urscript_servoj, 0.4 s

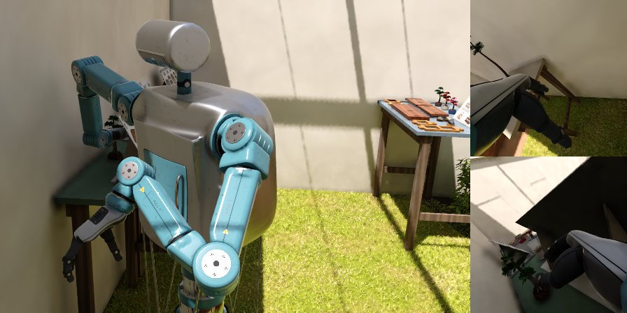R joints -1 110 -91 98 59 -63 -104, -130 -766 152, -31 -91 -27, -95 32 0, 37, tips 15 21 124, 21 73 126, 4 73 125. L joints 47 28 -55 139 20 -115 67, 395 109 121, 0 0 -100, -100 0 0, 96, tips 15 12 123, 21 -106 124, 4 -106 125. Torso joints 300. Base. Camera 802 998 678, -65 -70 -30, -74 67 4
servoj([-0.0246, 1.9162, -1.5947, 1.7130, 1.0298, -1.0926, -1.8204]) # right
rq_move(157) # right
set_thumb([0.015, 0.021, 0.124]) # right
set_index([0.021, 0.073, 0.126]) # right
set_middle([0.004, 0.073, 0.125]) # right
servoj([0.8174, 0.4953, -0.9647, 2.4184, 0.3430, -1.9998, 1.1649]) # left
rq_move(0) # left
set_thumb([0.015, 0.012, 0.123]) # left
set_index([0.021, -0.106, 0.124]) # left
set_middle([0.004, -0.106, 0.125]) # left
set_torso([0.300])
set_base([0.000, 0.000, 0.0000])

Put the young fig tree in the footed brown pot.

servoj([-0.0306, 1.6941, -1.6030, 1.4141, 1.1157, -1.0470, -1.9103]) # right
set_thumb([0.015, 0.022, 0.124]) # right
set_middle([0.004, 0.072, 0.125]) # right
